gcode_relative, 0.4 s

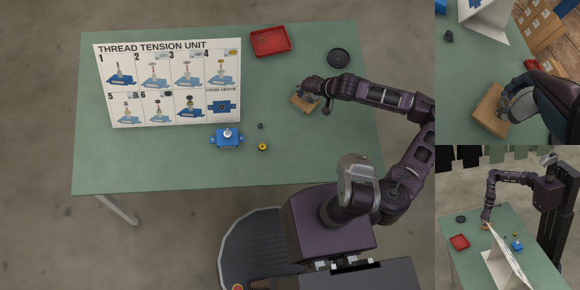R 484 -108 34, 1 -1 -100, 77 64 0, 22, tips 13 21 104, 20 55 105, 5 56 105, -8 34 53, -18 33 48. Base. Camera -66 281 1278, 33 -6 -94, -15 -99 0

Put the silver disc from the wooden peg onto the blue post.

G91 G1 X-3.7 Y11.6 Z26.1 A0.1 B0.1 C2.6 S7.2
M100 (ring) 0.0 0.5 -1.1
M100 (little) -0.2 1.0 -2.2
